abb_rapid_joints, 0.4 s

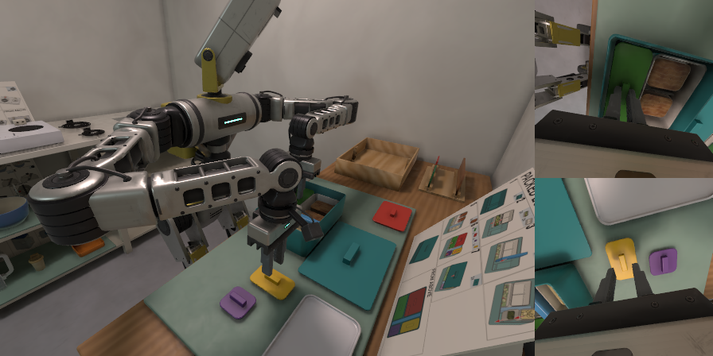R joints 84 53 -82 112 -92 94 -120, 411 -212 72, 0 0 -100, -2 -100 0, 30. L joints 92 29 -91 125 -88 90 5, 310 63 77, 0 1 -100, 100 -2 0, 11. Torso joints 385. Base. Camera 608 -533 449, -51 74 -44, 81 58 4
T_ROB_R: MoveAbsJ [84.0,52.7,-82.3,111.6,-92.3,94.2,-120.1], vmax, fine, tool0;
T_ROB_R: g_MoveTo 29.7;
T_ROB_L: MoveAbsJ [92.3,29.2,-90.8,124.9,-88.1,89.6,4.6], vmax, fine, tool0;
T_ROB_L: g_MoveTo 10.9;
Set_torso [384.7];
Set_base [0.0,0.0,0.0];

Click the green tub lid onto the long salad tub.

T_ROB_R: MoveAbsJ [80.3,52.6,-84.2,111.3,-96.2,90.5,-120.3], vmax, fine, tool0;
T_ROB_L: MoveAbsJ [92.4,29.3,-90.6,125.3,-88.0,89.7,4.9], vmax, fine, tool0;
T_ROB_L: g_MoveTo 25.9;
